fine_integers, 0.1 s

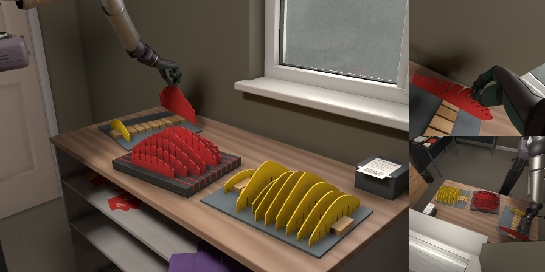R 766 75 177, 24 -4 -97, 96 -15 24, 0, tips 15 41 124, 23 54 125, 7 54 125, -10 42 56, -22 42 51. Base. Camera -291 -1329 632, 61 70 -37, 75 -67 -4
76578,7548,17716,22372,19170,2355,0,1495,4105,12431,2287,5421,12483,712,5416,12523,-1001,4234,5621,-2188,4189,5112,0,0,0

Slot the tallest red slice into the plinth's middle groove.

74188,4441,22703,22175,19518,2273,0,1599,5406,11954,2162,4741,12208,583,4695,12190,-1008,4256,5583,-2137,4158,5113,0,-7,1
